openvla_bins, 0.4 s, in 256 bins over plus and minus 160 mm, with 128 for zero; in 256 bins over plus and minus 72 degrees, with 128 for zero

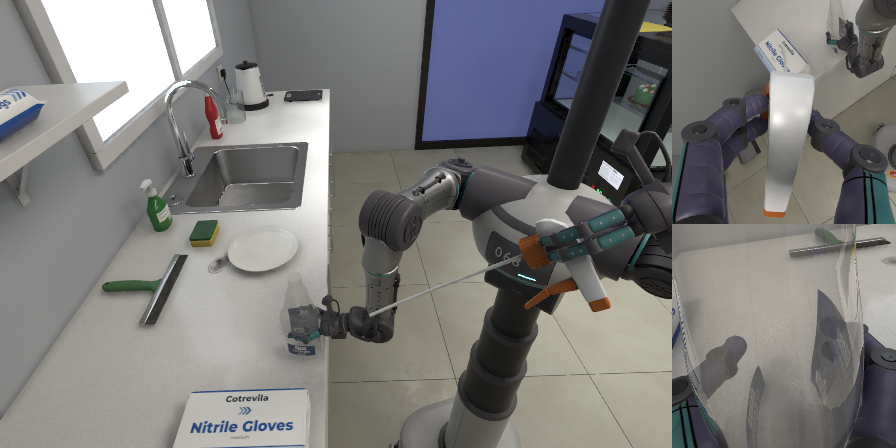R -82 205 772, -96 10 26, 16 -59 80, 40, tips 0 -27 95, 8 24 97, -8 25 97. L 208 18 356, -73 41 54, 54 -13 83, 17, tips 0 15 97, 8 -14 97, -8 -14 97. Camera 698, -5 -81 -59

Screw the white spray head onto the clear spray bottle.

127 117 119 128 128 128 78 128 129 128 128 127 128 128 127 128 127 129 134 128 129 128 7 128 128 128 128 128 128 128 128 128
